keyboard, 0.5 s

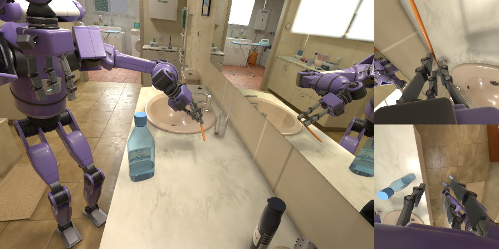R -345 225 532, 0 100 0, -98 0 18, 60. L 91 414 814, 69 71 15, -73 67 15, 11. Camera 1413, 5 49 87, 100 -9 0

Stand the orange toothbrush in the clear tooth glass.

L> d62 r48 w44 i29 e15 l5 x3
